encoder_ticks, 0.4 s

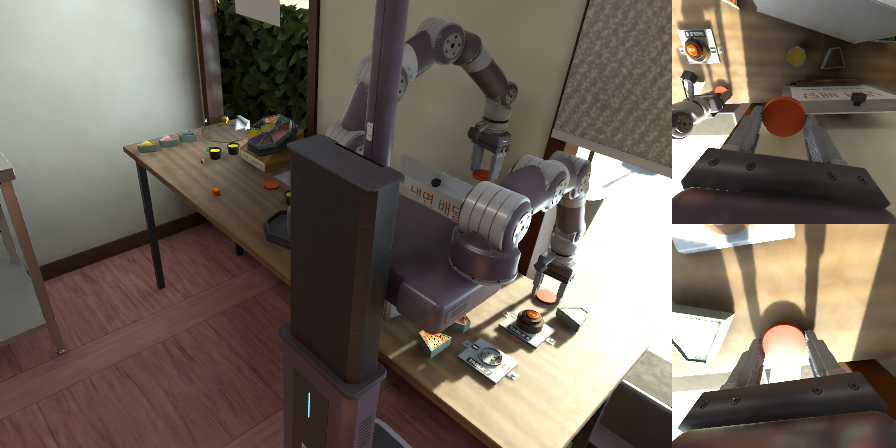R joints -4 85 4 59 0 31 0, 548 -151 17, 0 0 -100, -7 100 0, 58. L joints -12 24 28 77 0 51 0, 496 99 322, 0 0 -100, 21 98 0, 58. Torso joints 831. Base. Camera -700 -585 946, 58 62 -53, 75 -66 5
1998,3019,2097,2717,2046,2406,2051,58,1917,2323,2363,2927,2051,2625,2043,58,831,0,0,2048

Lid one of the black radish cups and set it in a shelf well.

1996,2971,2112,2764,2046,2392,2054,48,1917,2321,2363,2929,2051,2625,2043,48,831,0,0,2048
